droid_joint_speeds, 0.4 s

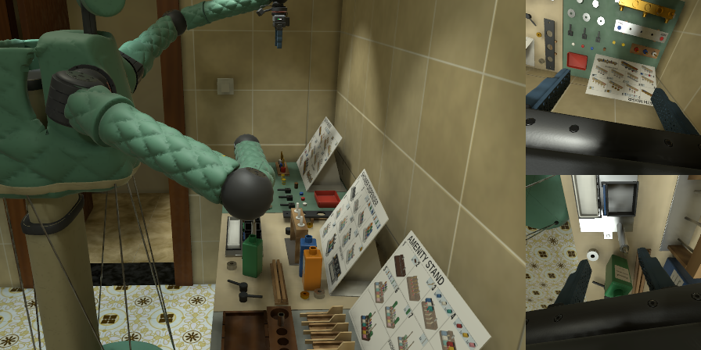R joints 71 34 -95 126 -113 91 -10, 533 -26 183, 2 -8 -100, 97 23 0, 64. L joints 148 71 -131 96 108 -104 20, 673 619 664, 0 0 -100, 0 100 0, 110. Torso joints 842. Base. Camera 516 -1447 835, 4 93 -35, 100 -4 1

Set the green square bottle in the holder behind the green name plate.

[-0.15, 0.55, 0.21, 0.13, 0.02, -0.15, 0.81, 0.42, 0.00, 0.00, 0.00, -0.01, 0.00, 0.00, -0.01, 0.00, 0.001, 0.000, 0.000, 0.000]
